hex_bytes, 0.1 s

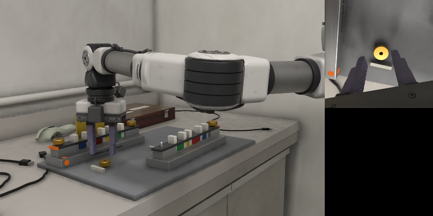R -150 260 896, -1 100 0, 98 1 -22, 40. Camera 317, 0 18 98, 100 2 0

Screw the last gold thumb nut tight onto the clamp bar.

7FA80D823800800800A1E
